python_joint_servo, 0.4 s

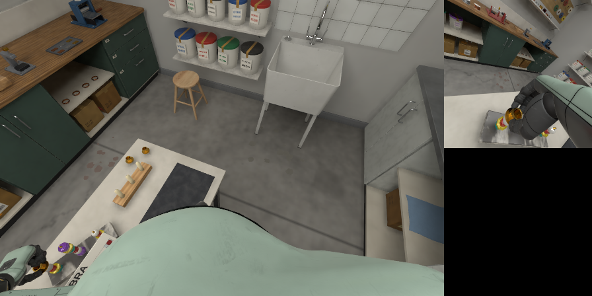R joints -75 28 72 -34 -85 69, 349 577 146, -1 1 -100, 100 8 0, 21, tips 19 34 148, 31 75 150, 8 74 149, -13 51 67. Torso joints 841. Base. Camera 96 -23 953, 53 -18 -83, -32 -95 0
arm.servo_j([-1.302, 0.484, 1.251, -0.595, -1.491, 1.198])
arm.gripper.move(0.021)
arm.move_thumb(0.019, 0.034, 0.148)
arm.move_index(0.031, 0.075, 0.150)
arm.move_middle(0.008, 0.074, 0.149)
arm.move_ring(-0.013, 0.051, 0.067)
torso.move(0.841)
base.move(0.000, 0.000, 0.000)

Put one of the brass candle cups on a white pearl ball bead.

arm.servo_j([-1.328, 0.685, 0.900, -0.633, -1.691, 1.701])
arm.gripper.move(0.006)
arm.move_thumb(0.022, 0.044, 0.146)
arm.move_index(0.030, 0.070, 0.149)
arm.move_middle(0.008, 0.071, 0.148)
arm.move_ring(-0.013, 0.052, 0.067)
